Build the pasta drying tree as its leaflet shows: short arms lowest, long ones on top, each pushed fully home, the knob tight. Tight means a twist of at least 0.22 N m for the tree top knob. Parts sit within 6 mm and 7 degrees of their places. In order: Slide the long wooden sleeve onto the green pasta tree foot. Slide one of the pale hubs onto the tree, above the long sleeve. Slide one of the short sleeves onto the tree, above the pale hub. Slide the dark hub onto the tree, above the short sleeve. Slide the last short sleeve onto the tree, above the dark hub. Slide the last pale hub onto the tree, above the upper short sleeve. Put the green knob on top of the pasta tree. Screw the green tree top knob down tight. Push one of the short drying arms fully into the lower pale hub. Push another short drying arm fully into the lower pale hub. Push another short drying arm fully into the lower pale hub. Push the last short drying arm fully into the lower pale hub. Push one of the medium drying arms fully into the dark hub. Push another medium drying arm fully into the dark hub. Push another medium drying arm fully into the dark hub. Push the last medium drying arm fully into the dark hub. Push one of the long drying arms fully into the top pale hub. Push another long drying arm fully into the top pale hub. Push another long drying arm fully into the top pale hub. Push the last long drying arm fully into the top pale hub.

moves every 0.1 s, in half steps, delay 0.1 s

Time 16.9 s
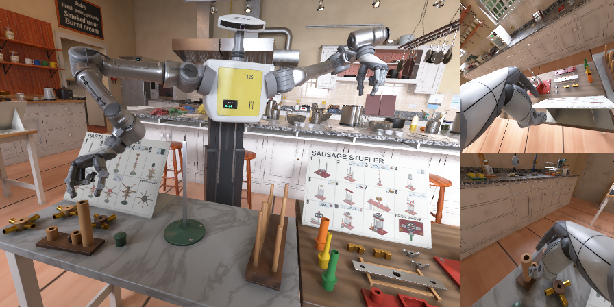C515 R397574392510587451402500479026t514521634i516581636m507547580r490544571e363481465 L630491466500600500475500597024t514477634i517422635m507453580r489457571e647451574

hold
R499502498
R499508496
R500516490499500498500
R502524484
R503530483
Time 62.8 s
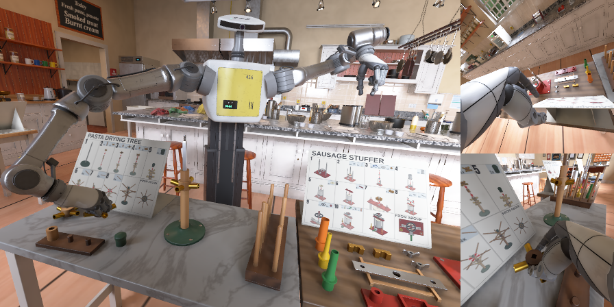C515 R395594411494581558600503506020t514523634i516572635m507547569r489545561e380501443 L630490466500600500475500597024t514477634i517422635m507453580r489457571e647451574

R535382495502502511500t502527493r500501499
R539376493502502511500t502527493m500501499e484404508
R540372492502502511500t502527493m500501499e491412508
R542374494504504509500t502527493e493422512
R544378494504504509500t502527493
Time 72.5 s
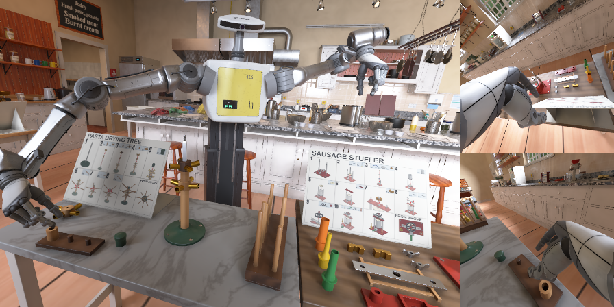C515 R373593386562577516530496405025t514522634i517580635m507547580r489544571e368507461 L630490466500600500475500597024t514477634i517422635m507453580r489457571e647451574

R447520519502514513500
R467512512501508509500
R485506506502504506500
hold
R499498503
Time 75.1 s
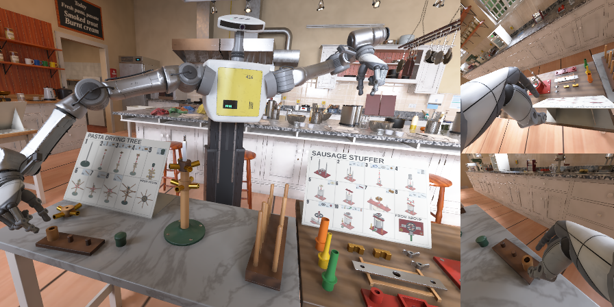C515 R364600389556582512521500402025t514522634i517580635m507547580r489544571e367508463 L630490466500600500475500597024t514477634i517422635m507453580r489457571e647451574

R522528507t500502500
R518522505t501505500i500496500
R511512505
R505504504t501504500
Rt501503500i500496500
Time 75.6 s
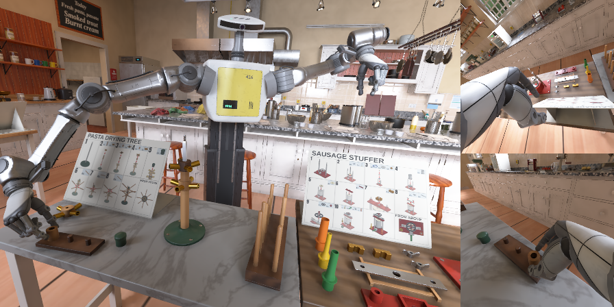C515 R368606390557582512521500402019t515526634i517577635m507547580r489544571e368512464 L630490466500600500475500597024t514477634i517422635m507453580r489457571e647451574

Rt500503500
Rt500503500i499496500
Rt500503500i499496500
Rt501503500i500496500
Rt500504500i500496500
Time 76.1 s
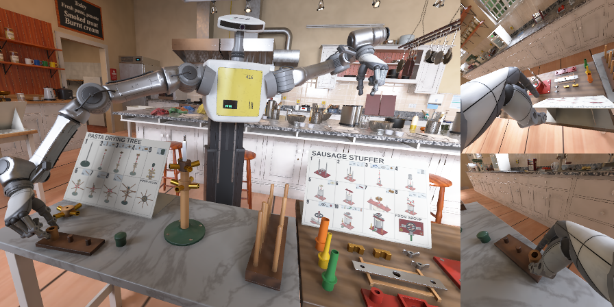C515 R368606390556582512521499402013t515530634i516571635m507547580r489544571e368512464 L630490466500600500475500597024t514477634i517422635m507453580r489457571e647451574

Rt500502499
Rt501510497i502490497m500500498r500500498
Rt501518494i503482494m500500496r500500497
R501496502t501520494i503480493r500500497
R501492502t502520494m500500496r500500497
R501486502t502520494m500500497r500500497
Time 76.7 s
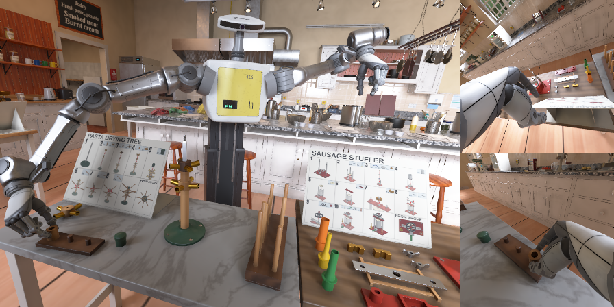C515 R368606390556582512521500402010t516532634i516569635m507547577r489544568e368511464 L630490466500600500475500597024t514477634i517422635m507453580r489457571e647451574

R501474502t501520494m500500497r500500497
R504462502t501520494m500500497r500501497
R509450503502498499500t501520494m500500497r500501497
R521440505503494498500t501520494m500500497r500501497
R540432509502486496500t501520494m500500497r500501497
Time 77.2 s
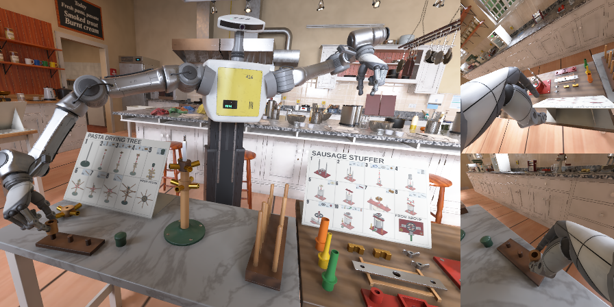C515 R369599390556582512521500402010t516532634i516569635m507547572r489545564e365504465 L630490466500600500475500597024t514477634i517422635m507453580r489457571e647451574

R558430511503482493500t501520494m500501497
R578428512503476491500t501520494r500501498
R591428516505472489500t501520494m500501498r500501499e500444490
R598426516505468489500t501520494
R598422516503466491500t501520494
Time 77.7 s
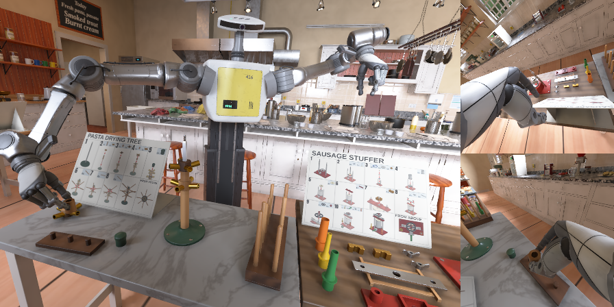C515 R385582393558578524538501407010t516532634i516569635m507548568r489546560e363488466 L630490466500600500475500597024t514477634i517422635m507453580r489457571e647451574

R596418517503464493500t501520494
R593414517501464494500t501520494
R592408515498462494500t501520494
R588404513495462496500t501520494
R588402513495462496500t501520494
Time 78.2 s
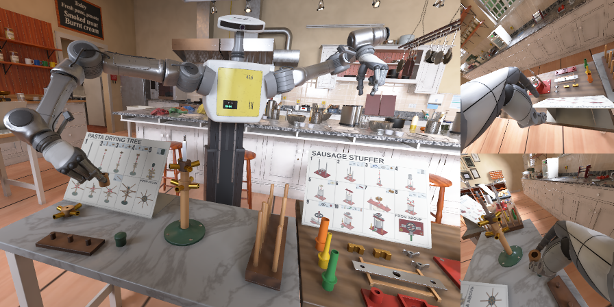C515 R409561397551575542564499423011t516532634i516569635m507548567r489546560e364476465 L630490466500600500475500597024t514477634i517422635m507453580r489457571e647451574

R587404514496462498500t501520494
R591406516494462499500t501520494
R593412517496464501500t501520494
R600418519497468502500t501520494
R603426520495472503500t501520494
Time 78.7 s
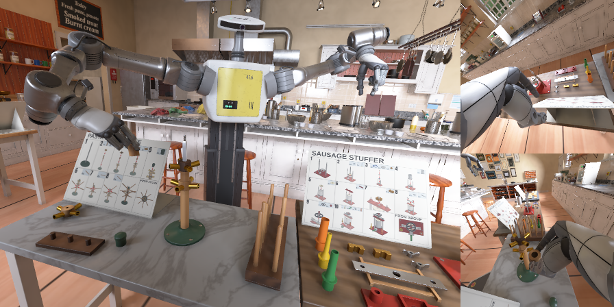C515 R434536402534578553587496450011t516532634i516569635m507548567r489546560e367469460 L630490466500600500475500597024t514477634i517422635m507453580r489457571e647451574

R607432522496474505500t501520494e529486457
R608440524496476505500t501520494e530486455
R597454522496480505500t501520494
R580470518498484504500t501520494
R556484515499490503500t501520494
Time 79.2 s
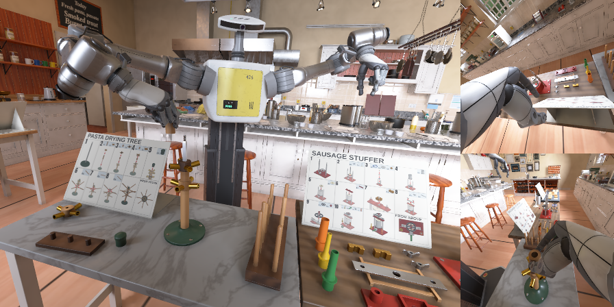C515 R459521407518581555595499470011t516532634i516569635m507548567r489546560e375466449 L631491466500600500475500597024t514477634i517422635m507453580r489457571e647451574

R537494511498494501500t501520494
R516502506t501520494
R505506504t501520494
Rt501520494
Rt501520494
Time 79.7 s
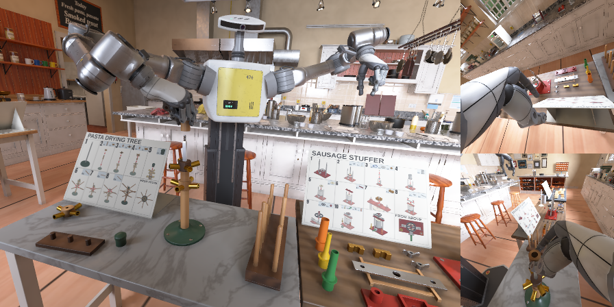C515 R466521408515582555596500474011t516532634i516569635m507548567r489546560e377467447 L630490466500600500475500597024t514477634i517422635m507453580r489457571e647451574

Rt501520494
Rt501520494
R499500503t501520494
Rt501520494
Rt501520494
Rt501520494
Rt501520494
Rt501520494
Rt501520494
Rt501520494
Rt501520494
R497500502t501520494
Rt501520494
Rt501520494
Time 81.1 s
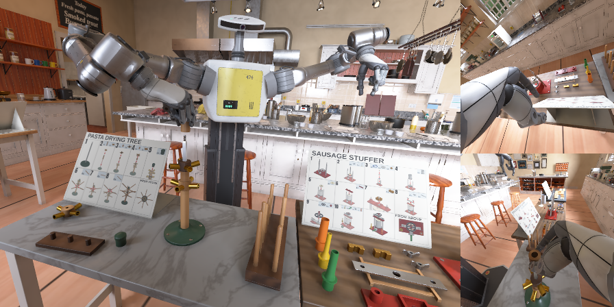C515 R466522408515582555596500474011t516532634i516569635m507548567r489546560e376467447 L631491466500600500475500597024t514477634i517422635m507453580r489457571e647451574

Rt501520494
Rt501520494
R499500503t501520494
R498502501501498502500t501520494
R498506501499498503500t501520494
R498508501499498503500t501520494
R497510502t501520494
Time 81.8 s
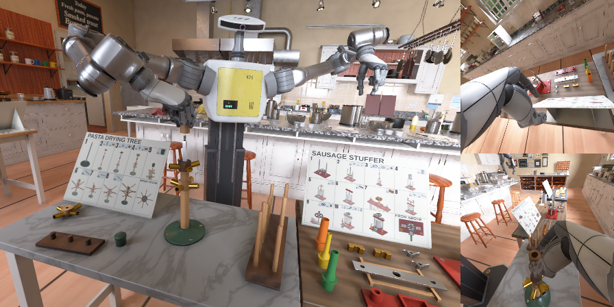C515 R465523408513582555597501474011t516532634i516569635m507548567r489546560e377467446 L631491466500600500475500597024t514477634i517422635m507453580r489457571e647451574

R497510502t501520494
R499512503t501520494
R499512503t501520494
R499510503t501520494
R498510501t501520494
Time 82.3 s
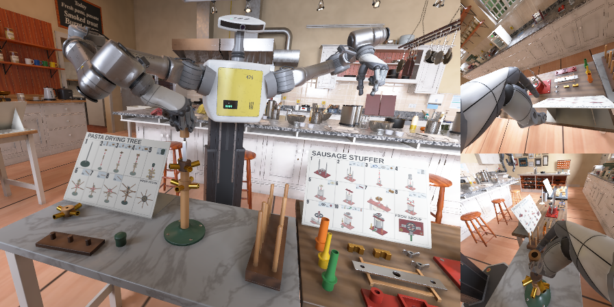C515 R465526408513582556597502475011t516532634i516569635m507548567r489546560e377468446 L631491466500600500475500597024t514477634i517422635m507453580r489457571e647451574

R499510503t501520494
R499512503t501520494
R499512503t501520494
R498510501t501520494
R499510503t501520494
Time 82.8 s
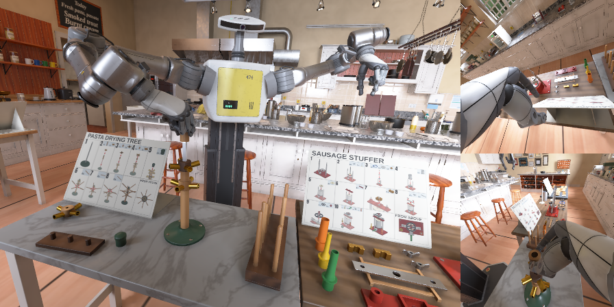C515 R465529408513582556597502475011t516532634i516569635m507548567r489546560e377469445 L631491466500600500475500597024t514477634i517422635m507453580r489457571e647451574

R499508503t501520494
R499506503t501520494
Rt501520494
Rt501520494
Rt501520494
Rt501520494
R498502501t501520494
R498512501t501520494
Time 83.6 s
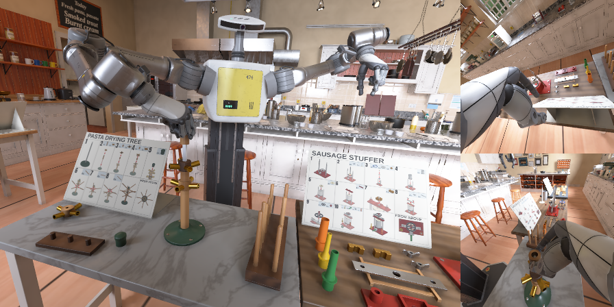C515 R465531408513582556597502475011t516532634i516569635m507548567r489546560e377470445 L631491466500600500475500597024t514477634i517422635m507453580r489457571e647451574

R499530503t501520494
R499548503t501520494
R499554503t501520494
R498546501t501520494
R498532501t501520494
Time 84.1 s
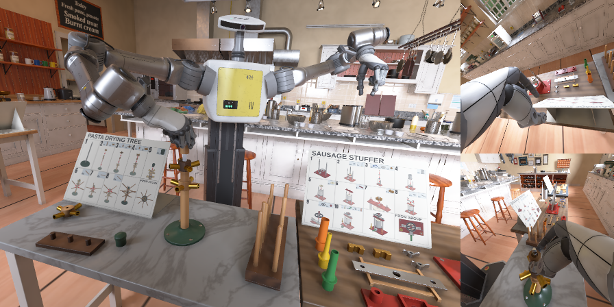C515 R465540408513582556597502475011t516532634i516569635m507548567r489546560e378474443 L631491466500600500475500597024t514477634i517422635m507453580r489457571e647451574

R499516503t501520494
R499506503t501520494
Rt501520494
Rt501520493
Rt501520493
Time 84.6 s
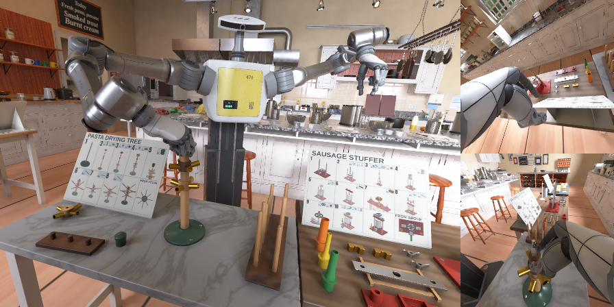C515 R465545408513582556597502475011t516532634i516569635m507548567r489546560e378476443 L631491466500600500475500597024t514477634i517422635m507453580r489457571e647451574

Rt501520494
Rt501511497i502489497
Rt500501500i500499500
R501496502t500499500i500501500
hold
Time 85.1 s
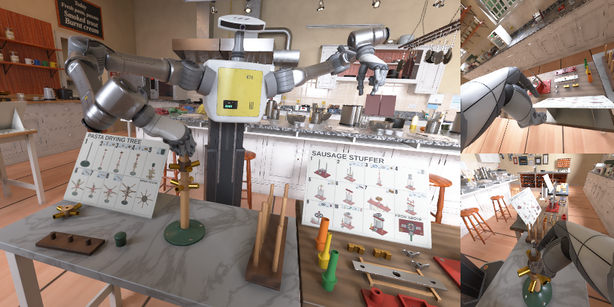C515 R465545408513582556597502475012t515531634i516570635m507548567r489546560e378476443 L631491466500600500475500597024t514477634i517422635m507453580r489457571e647451574

R498496501t500499500i500501500
R497492499
R497484492t499496500i500504500
R495474486t499492500i500508500m500499506r500498505
R488470479500502500500i500507500r500499506
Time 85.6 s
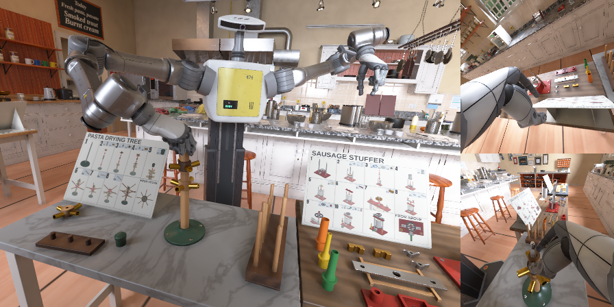C515 R465542407513582556597502475017t515528634i516574635m507548567r489546560e379475443 L630491466500600500475500597024t514477634i517422635m507453580r489457571e647451574

R478474474501504502500i500504500m499501508r500499506
R462486472503506501500t500499500i501500500m499500507r500499506
R445506472504508499500t499497500i500503500
R426530475506512498500t499494500i500506500m500500502r500499504
R408552478506516498500m500500502
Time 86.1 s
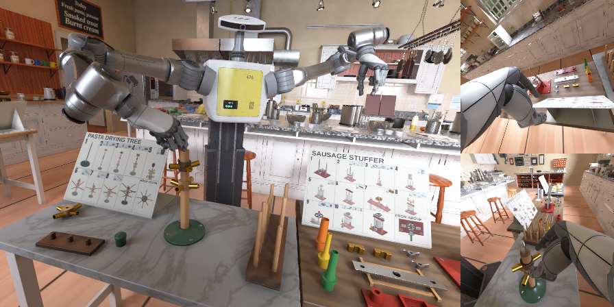C515 R458539400515581556596502471026t514522634i517580635m506547578r489544569e378475444 L631491466500600500475500597024t514477634i517422635m507453580r489457571e647451574

R397564483506520498500e480518523
R394570490504520499500
R392572498503522501500
R391572506503522501500
R390570512500522500500
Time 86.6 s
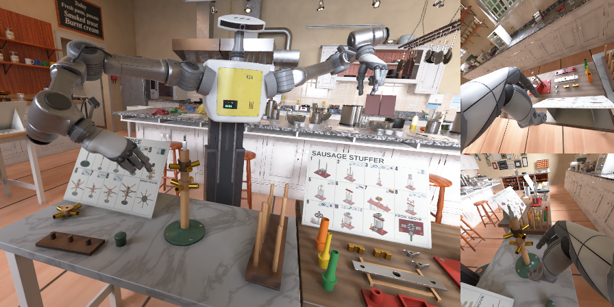C515 R433555396526578557589503455034t513516634i516585635m506547580r489544571e372480450 L630490466500600500475500597024t514477634i517422635m507453580r489457571e647451574

R391568518500522500500
R390568523498522501500
R390568523498522501500
R390566526498524501500
R391564528498524501500
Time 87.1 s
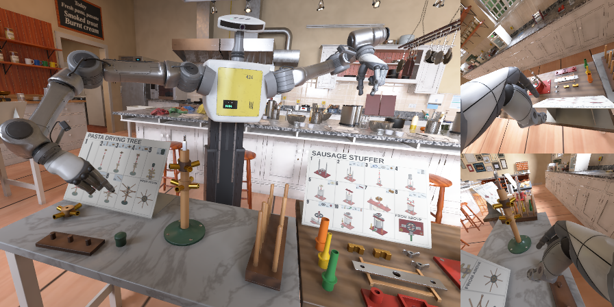C515 R402575400539577550577502436034t513516634i516585635m506547580r489544571e366489460 L630490466500600500475500597024t514477634i517422635m507453580r489457571e647451574

R391562532498522501500
R393558538497522502500
R394554547495524503500
R394548554496524505500
R398546559496524505500
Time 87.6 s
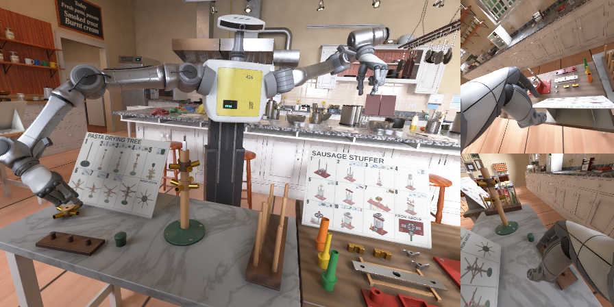C515 R373590409548579538562501421034t513516634i516585635m506547580r489544571e363500468 L630490466500600500475500597024t514477634i517422635m507453580r489457571e647451574

R400542560496522505500e494544531
R410538553496520505500
R428534544498516504500
R449528535498512504500
R471518522499508503500
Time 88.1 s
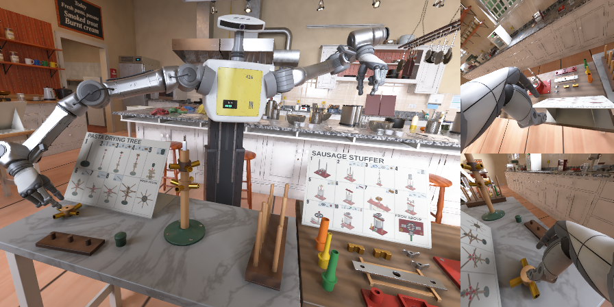C515 R352599421551581528548500412034t513516634i516585635m506547580r489544571e363510474 L630490466500600500475500597024t514477634i517422635m507453580r489457571e647451574

R486508512
R496502505500502500500
hold
hold
hold
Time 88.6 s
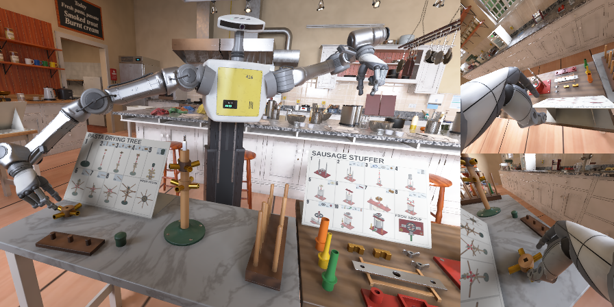C515 R347602424552582525544500410034t513516634i516585635m506547580r489544571e363515476 L630490466500600500475500597024t514477634i517422635m507453580r489457571e647451573

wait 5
R504498502
hold
R501496502
hold
hold
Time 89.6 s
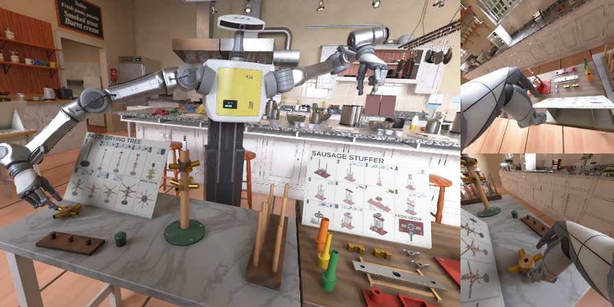C515 R348602424552582525544500410034t513516634i516585635m506547580r489544571e363515476 L630490466500600500475500597024t514477634i517422635m507453580r489457571e647451574

R504502502
R508508504
R514516507
R518522509
R519526511
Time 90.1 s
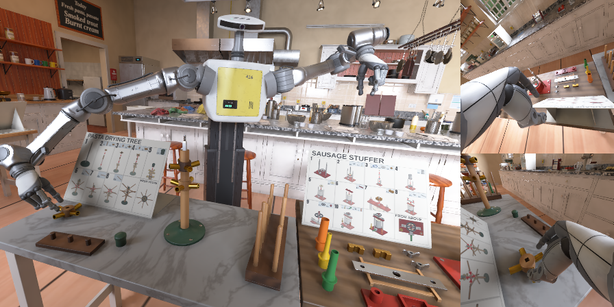C515 R349604424552582526544500410034t513516634i516585635m506547580r489544571e363515476 L630490466500600500475500597024t514477634i517422635m507453580r489457571e647451574

R519528511t501504500i500498500
R516520509t501507500i500495500
R512512507t501506500
R505504504t501504500i500495500
R502500503500498500500t501503500i500495500
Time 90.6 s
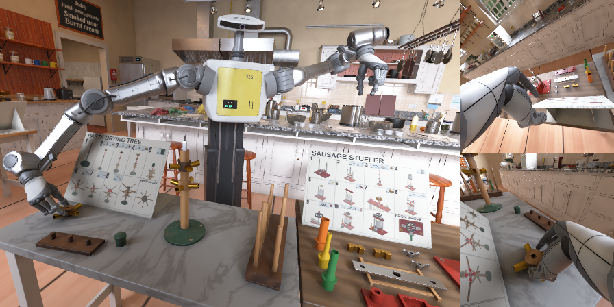C515 R353610426552582525544500410026t514522634i516581635m506547580r489544571e363516477 L630490466500600500475500597024t514477634i517422635m507453580r489457571e647451574

Rt500498500i500495500
Ri500495500
Ri500495500
R501498502t500502500i500499500
Rt501512498i501490498m500500499r500500498
Rt502523495i502481494m500500496r500500497
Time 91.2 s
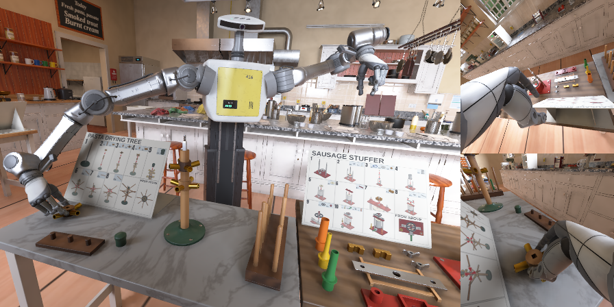C515 R353610426551582526545500411023t514522634i517575635m507547580r489544571e364517477 L630490466500600500475500597024t514477634i517422635m507453580r489457571e647451574

Rt502528492i503475491r500500497
Rt502526493m500500497r500500497
Rt502527493i504475492m500500497r500500497
R501492502t502527492m500500497r500500497
R501486502t502528492m500500497r500501497
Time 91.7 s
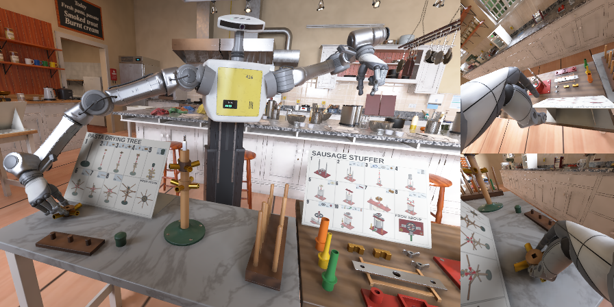C515 R353610426551582526545500411020t514524634i517573635m507547575r489544566e364517477 L630490466500600500475500597024t514477634i517422635m507453580r489457571e647451574

R501476502t502528492m500500497r500501497
R504464502t502527492m500500497r500501497
R509444499499496498500t502527492m500500497r500501497
R519426497499492496500t502527492m500500497
R530412494501488494500t502527492i503474491m500501498r500501498
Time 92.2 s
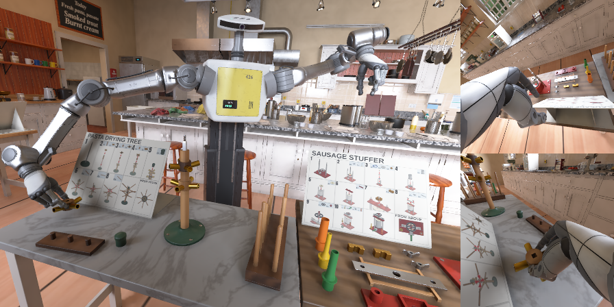C515 R355602426551581527547499412020t514524634i517574635m507547570r489545562e361507478 L630490466500600500475500597024t514477634i517422635m507453580r489457571e647451574

R542402494502486492500t502527492m500501498r500501499
R551392490502482489500t502527492
R558388490503478486500t502527492
R560386489503478486500t502527492
R560384489503478486500t501527492
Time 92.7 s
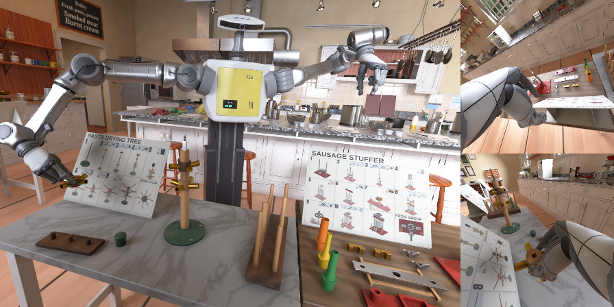C515 R367576424553577536560497420020t514524634i516574635m507548568r489546560e358485477 L630490466500600500475500597024t514477634i517422635m507453580r489457571e647451573

R560384489503478486500t501527492
R563386489504476485500t501527492
R569394487503474486500t501527492
R578402486502472489500t501527492
R588416484500468490500t501527492
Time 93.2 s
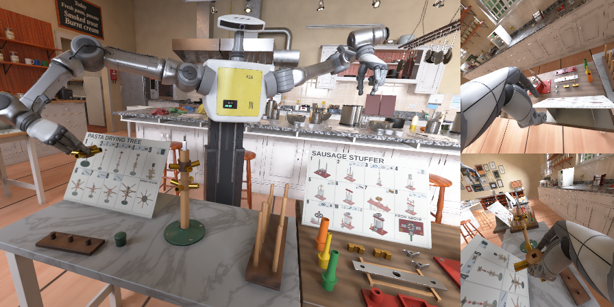C515 R383548421551571549574492434020t514524634i516574635m507548568r489546560e359470477 L630490466500600500475500597024t514477634i517422635m507453580r489457571e647451574

R599428482500462490500t501527492
R612442480498458489500t501527492
R620452482496456493500t501527492e517522447
R625456481496454493500t501527492
R626456480494452494500t501527492
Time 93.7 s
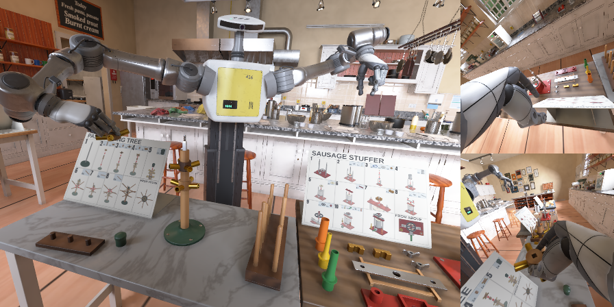C515 R412532416533569564594485468020t514524634i516574635m507548568r489546560e363472467 L630490466500600500475500597024t514477634i517422635m507453580r489457571e647451573

R626460483493452497500t500527492
R624462484492452498500t500527492
R621464486489454502500t500527492
R618466488487452506500t500527492
R613470492485452510500t500527492
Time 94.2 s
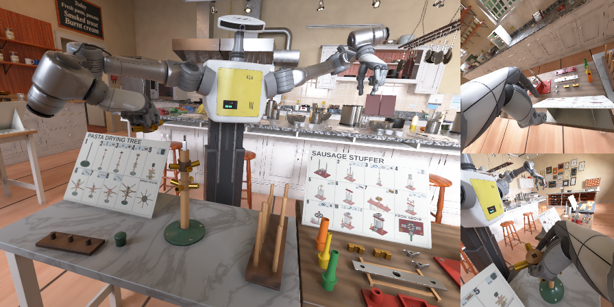C515 R443523411503575567598486512021t514524634i516574635m507548568r489546560e376480445 L630490466500600500475500597024t514477634i517422635m507453580r489457571e647451574

R606476493483454511500t500527492
R595484494483458511500t500527492
R580492497484464508500t500527492
R558498500487474506500t500527492
R536504500493482504500t500527492
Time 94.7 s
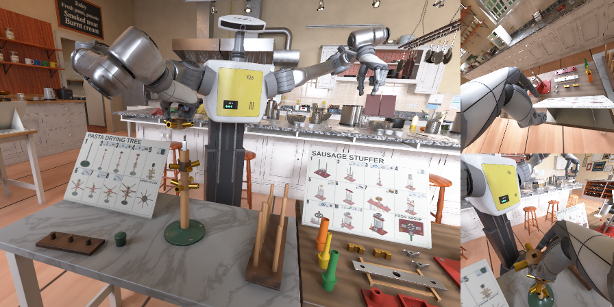C515 R463521409476581553589498545020t514524634i516574635m507548568r489546560e393481429 L631491466500600500475500597024t514477634i517422635m507453580r489457571e647451574

R517508500497492502500t500527492
R506508501t499527492
R498504501499500498500t499527492
Rt499527492
Rt499527492
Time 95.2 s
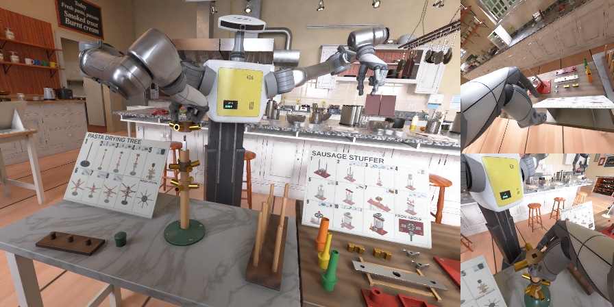C515 R467522408471582550587500550021t514524634i516574635m507548568r489546560e399482425 L631491466500600500475500597024t514477634i517422635m507453580r489457571e647451574

R499498503t499527492
Rt499527492
Rt499527492
Rt499527492
Rt499527492
Rt499527492
Rt499527492
Rt499527492
Rt498527492
Rt498527492
R497500502t498527492
Rt498527492
Rt498527492
Rt498527492
Rt498527492
R498498504500498500500t498527492
R498500504t498527492
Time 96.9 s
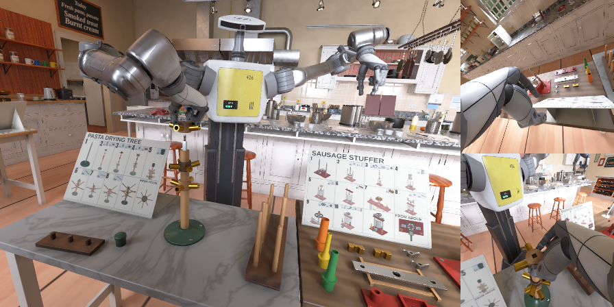C515 R466523408472582550587500550021t514524634i516574635m507548568r489546560e398482425 L631491466500600500475500597024t514477634i517422635m507453580r489457571e647451574

R499506503500496500500t498527492
R499512503499494498500t498527492
R498518504499494498500t497527492
R497522502t497527492
R498526501t497527492
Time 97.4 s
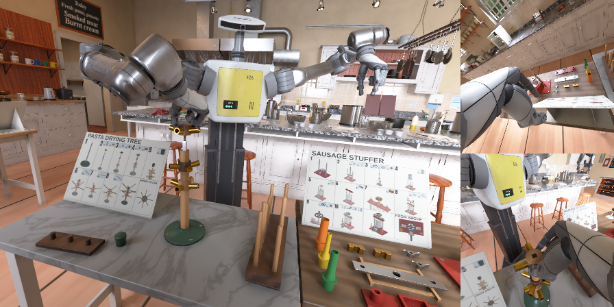C515 R466525409470582548585499553021t514524634i516574635m507548568r489546560e399483425 L631491466500600500475500597024t514477634i517422635m507453580r489457571e647451574

R498526501t497527492
R499524503498498501500t497527492
R499522503498496501500t497527492
R499522503500494500500t497527492
R498522501500494500500t497527492
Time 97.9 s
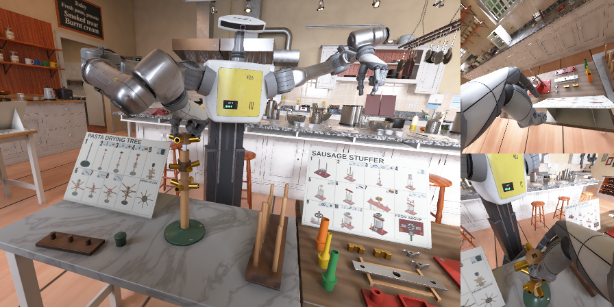C515 R466532409469582547584500555021t514524634i516574635m507548568r489546560e400486424 L631491466500600500475500597024t514477634i517422635m507453580r489457571e647451574

R498516501t497527492
R497510502500496500500t497527492
R497504502t496527492
Rt496527492
Rt496526492i505473491
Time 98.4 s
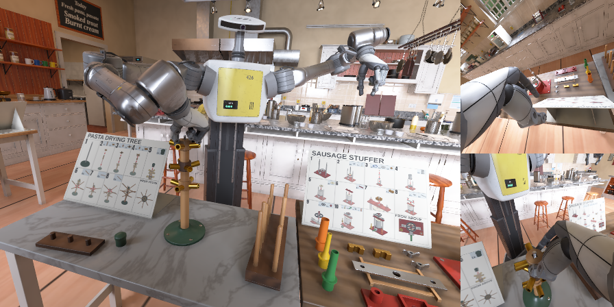C515 R466536409467582547582500558020t514524634i516574635m507548568r489546560e401488423 L631491466500600500475500597024t514477634i517422635m507453580r489457571e647451574

Rt496527492
Rt496526492
R498500504t498513497i501486497
Rt500499500i499500500
hold
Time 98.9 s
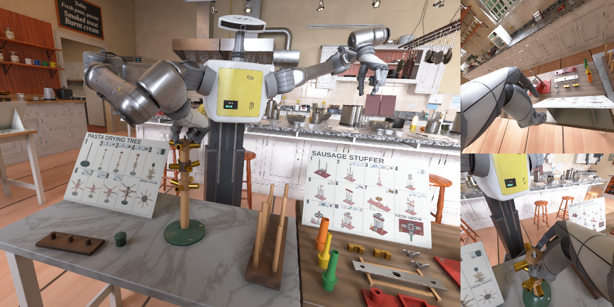C515 R466536408467582547582500558021t514524634i518574635m507548568r489546560e401488423 L631491466500600500475500597024t514477634i517422635m507453580r489457571e647451574

R497498502i499501500
Rt500499500
Ri500501500
Rt499495500i500504500m500500501
Rt499493500i500510500m500499506r500498505
Ri499508500m500498508r500499506
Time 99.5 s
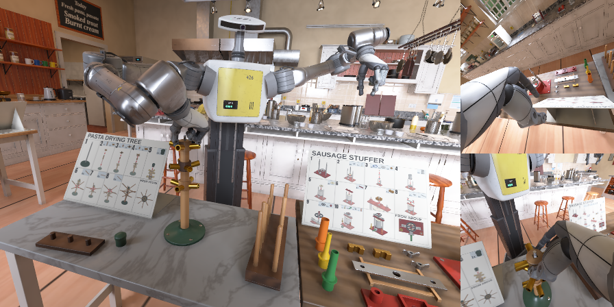C515 R466536409467582547582500558026t514521634i517578636m507548568r489546560e401488423 L631491466500600500475500597024t514477634i517422635m507453580r489457571e647451574

Rt500497500m500498508r500499506
Ri500501500m500500506r500499506
Rm500501504
R498496501m500501503r500499503
R502492499r500500502
